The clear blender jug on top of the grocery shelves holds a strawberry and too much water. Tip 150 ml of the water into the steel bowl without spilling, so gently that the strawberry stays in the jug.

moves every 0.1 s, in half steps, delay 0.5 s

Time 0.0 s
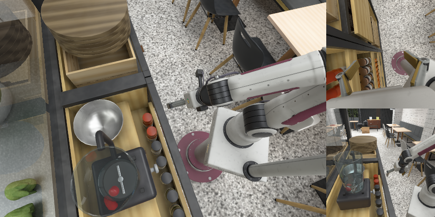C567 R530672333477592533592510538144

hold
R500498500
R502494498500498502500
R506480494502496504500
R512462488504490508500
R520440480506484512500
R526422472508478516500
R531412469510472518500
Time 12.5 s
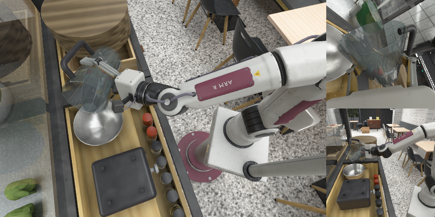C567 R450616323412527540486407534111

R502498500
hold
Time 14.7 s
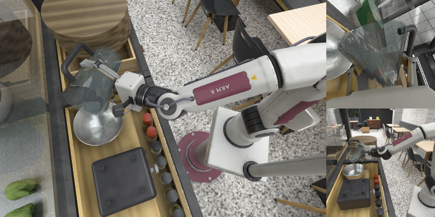C567 R450617323413526541485405528111

R502498500
hold
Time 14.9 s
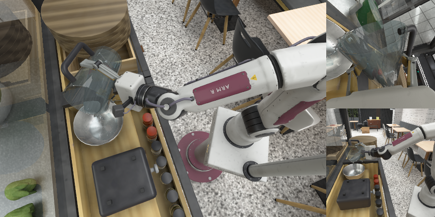C567 R450617323413525541486405528111

hold
R500498500
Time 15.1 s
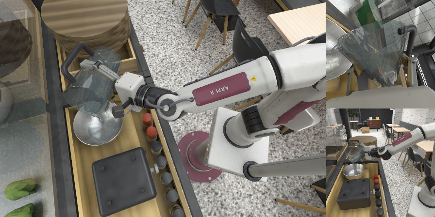C567 R450617323413525542486405527111

hold
hold
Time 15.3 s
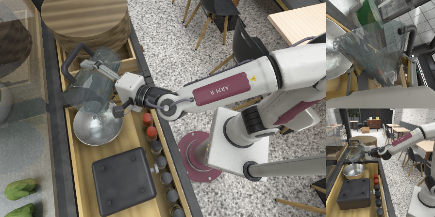C567 R450617323413525542486405527111

hold
hold
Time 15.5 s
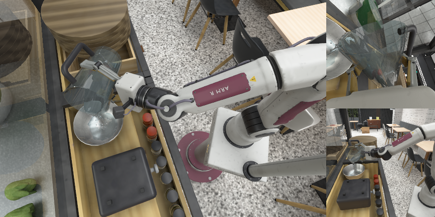C567 R450617323413525542486405526111

hold
hold
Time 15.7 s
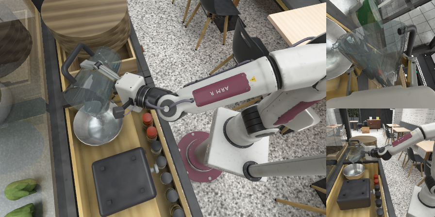C567 R450617323413525542486405526111

hold
hold
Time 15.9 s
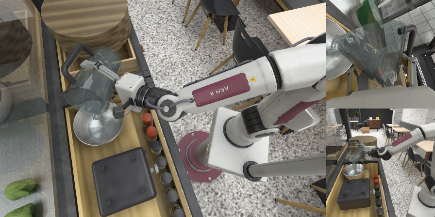C567 R450617323413525542486405526111

hold
hold
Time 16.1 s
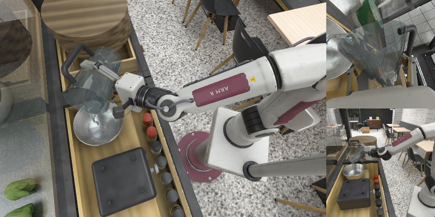C567 R450617323413525542486405526111

hold
hold
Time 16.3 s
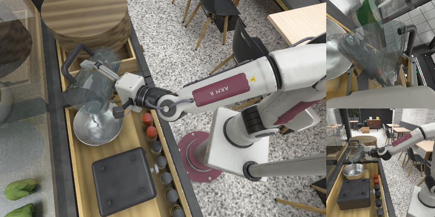C567 R450617323413525542486405526111

hold
hold
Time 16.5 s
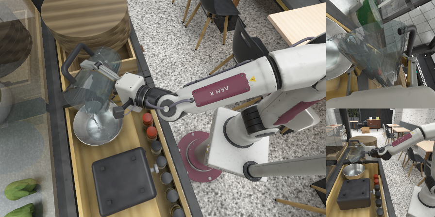C567 R450617323413525542486405526111

hold
hold
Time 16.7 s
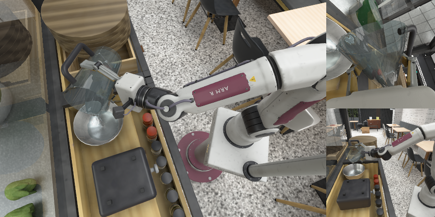C567 R450617323413525542486405526111

hold
hold
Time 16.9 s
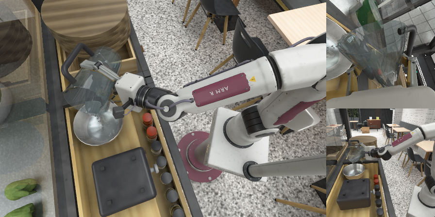C567 R450617323413525542486405526111

hold
hold
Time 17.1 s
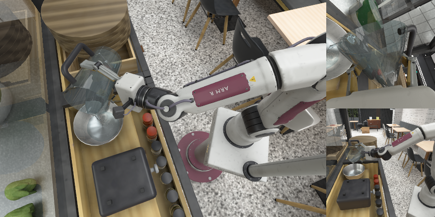C567 R450617323413525542486405526111

hold
hold
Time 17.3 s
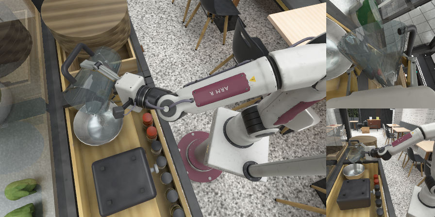C567 R450617323413525542486405526111

hold
hold
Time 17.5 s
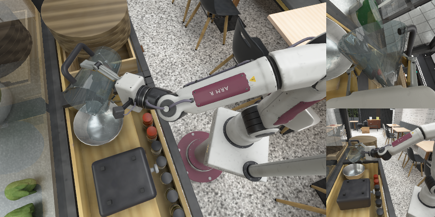C567 R450617323413525542486405526111

hold
hold
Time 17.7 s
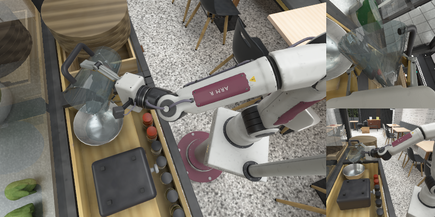C567 R450617323413525542486405526111

hold
R502494500500500500500
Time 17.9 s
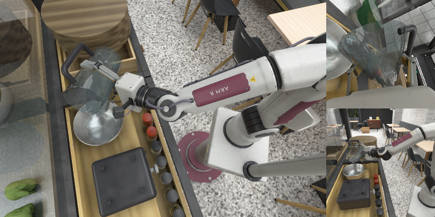C567 R450617323413525542486405526111

R502492502494500502500
R502488502490500502500
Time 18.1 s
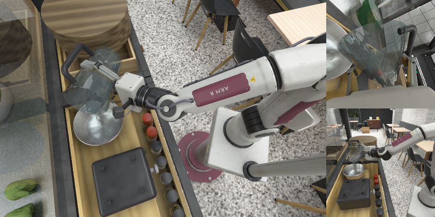C567 R450617323413525542486405526111

R500484504486500502500
R500480504486500502500
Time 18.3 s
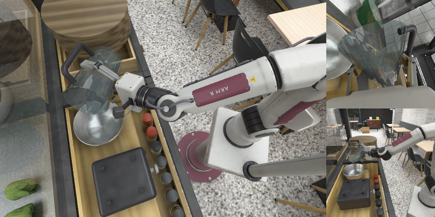C567 R450617323413525542486405526111

R500476504482500504500
R502476500480500504500
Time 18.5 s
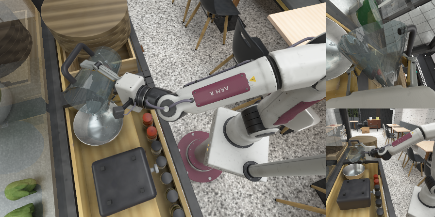C567 R450617323413525542485405527111

R504474494478500504500
R506472484476500504500
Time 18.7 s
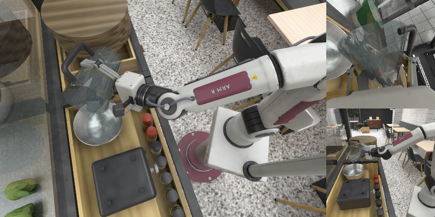C567 R450617323412526541486406530111

R511472468474498504500
R515474454472498504500
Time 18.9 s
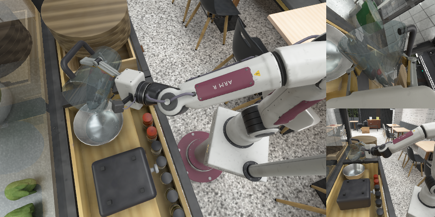C567 R450615324412528539486407535111

R519476438472498504500
R523478424472498504500
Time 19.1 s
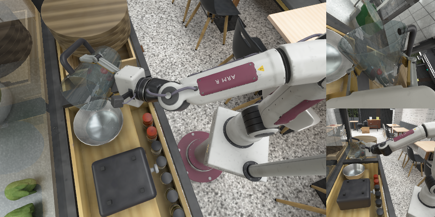C567 R450613324412530537487410542111

R526484410470498503500
R530484400468496503500
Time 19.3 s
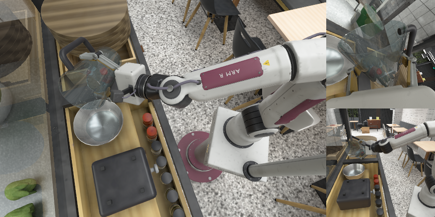C567 R450611323412532535488414549111

R532488391468496503500
R534488387468496503500
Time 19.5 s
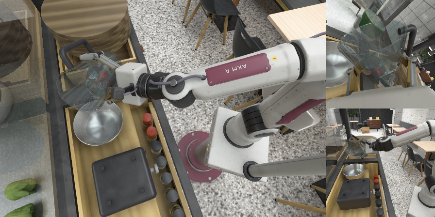C567 R451609319411534531489419557111

R534490383468496503500
R534488385468496503500
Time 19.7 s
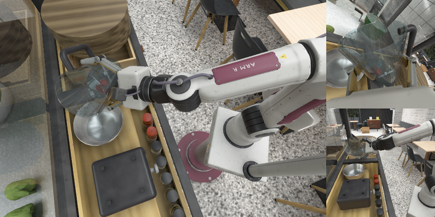C567 R453607312411536527489425565111

R536488387470494503500
R534488395470496503500
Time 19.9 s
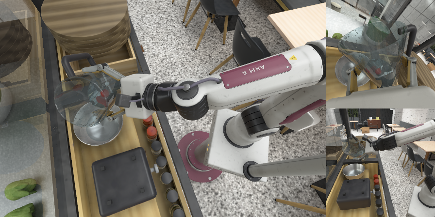C567 R456606304410538523490432573111

R532488403470496503500
R527490412470496501500
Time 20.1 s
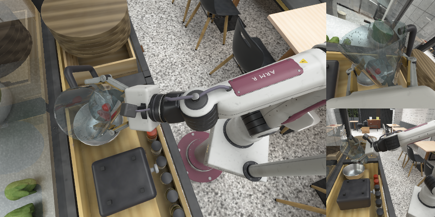C567 R459605293410539518490440580111

R525490424472496502500
R523492436474498502500
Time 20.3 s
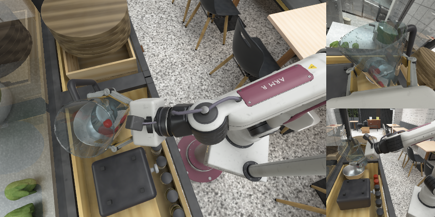C567 R462604283409540513490449586111

R519492448476498502500
R515494456478498502500
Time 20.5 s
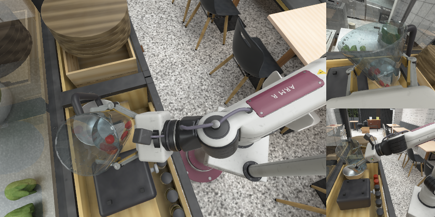C567 R465603273409540508489458590111

R513494468480498502500
R510494474482498502500
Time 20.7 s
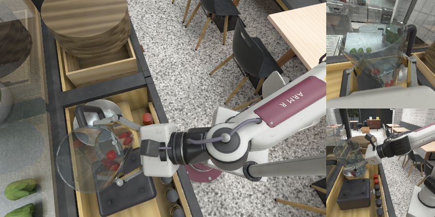C567 R468603265409540503489467594111

R508494484484500502500
R504496490486500500500
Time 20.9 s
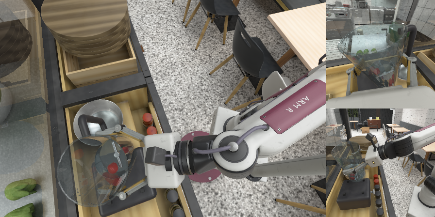C567 R470602258408540499488476596111

R502500494488500500500
R502504498490500500500
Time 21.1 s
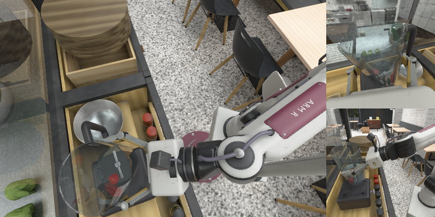C567 R472602254408540495488483598111

R502512500
R502516500496500500500
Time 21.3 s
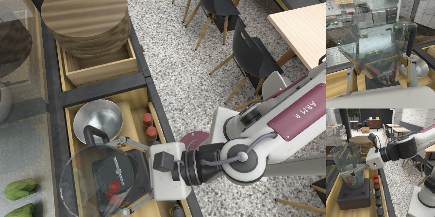C567 R473601252408539492487489599111

R500522500
R500524500
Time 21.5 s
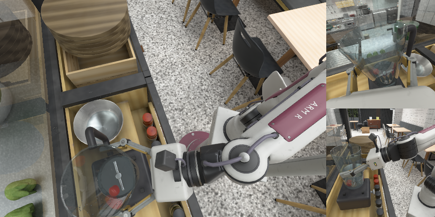C567 R473601250408538491487494599111

R502524500
R502520500
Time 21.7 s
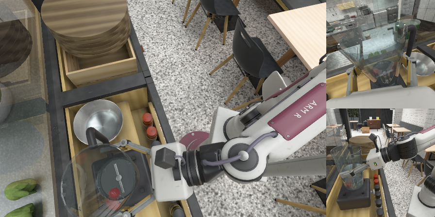C567 R473602250408538489487498599111

R502516500
R500512500
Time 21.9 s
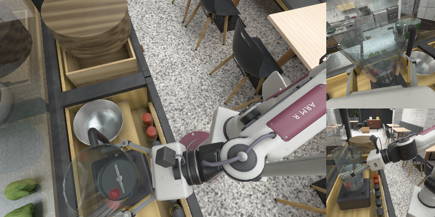C567 R473603250408538489487499599111

R500508500
hold
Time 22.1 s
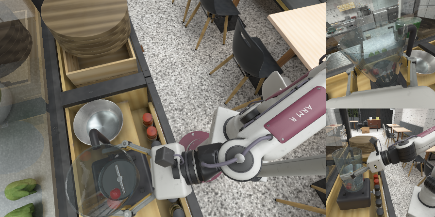C567 R473606250408538488487500599111

hold
R502500500500500500500
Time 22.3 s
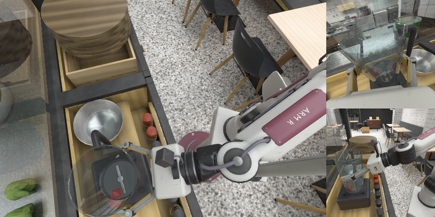C567 R473608250408538488487500599111

hold
hold
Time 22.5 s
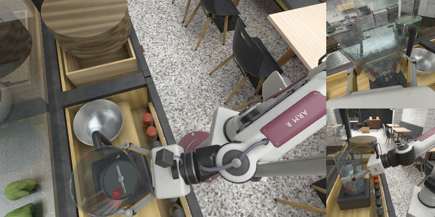C567 R473609250408538488487500599111

hold
hold
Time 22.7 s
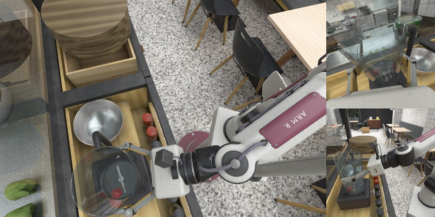C567 R473610250408537488487500599111

hold
hold
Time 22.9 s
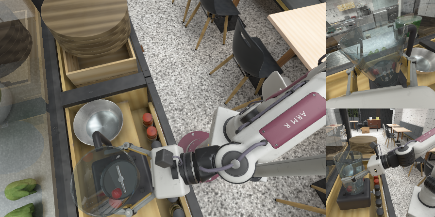C567 R473610250408537488487500599111

hold
hold
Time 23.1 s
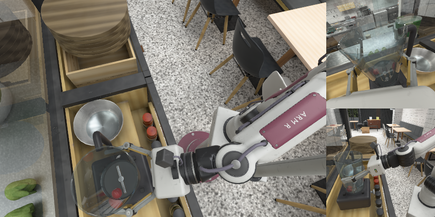C567 R473610250408537488487500599111

hold
hold
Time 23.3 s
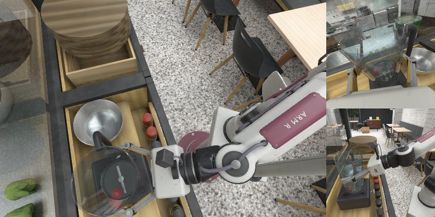C567 R473610250408537488487500599111

hold
hold
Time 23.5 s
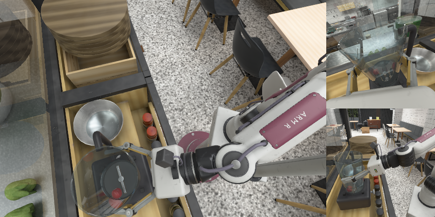C567 R473610250408537488487500599111

hold
hold
